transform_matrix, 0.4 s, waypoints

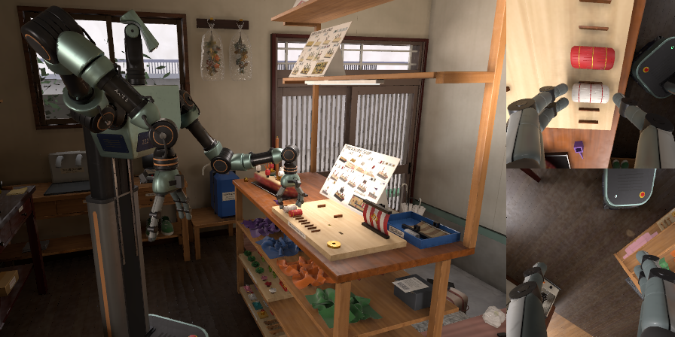R 411 -361 242, 0 0 -100, 0 100 0, 126, tips 0 -75 146, 12 74 147, -12 74 147. L 529 385 59, 1 0 -100, -76 -65 -1, 65, tips 0 42 146, 12 -41 147, -12 -41 147. Base. Camera 920 -1077 593, -35 91 -24, 93 36 -1
right matrix: -1.000 -0.001 -0.002 0.411 -0.001 1.000 0.000 -0.361 0.002 0.000 -1.000 0.242; gripper: 0.126; thumb: 0.000 -0.075 0.146; index: 0.012 0.074 0.147; middle: -0.012 0.074 0.147
left matrix: 0.651 -0.759 0.005 0.529 -0.759 -0.651 0.004 0.385 0.001 -0.007 -1.000 0.059; gripper: 0.065; thumb: 0.000 0.042 0.146; index: 0.012 -0.041 0.147; middle: -0.012 -0.041 0.147
base: 0.000 0.000 0.000

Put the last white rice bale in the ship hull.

right matrix: -1.000 -0.001 -0.001 0.410 -0.001 1.000 0.000 -0.361 0.001 0.000 -1.000 0.243
left matrix: 0.644 -0.765 0.000 0.529 -0.765 -0.644 -0.005 0.385 0.004 0.003 -1.000 0.044; gripper: 0.066; index: 0.012 -0.040 0.147; middle: -0.012 -0.040 0.147
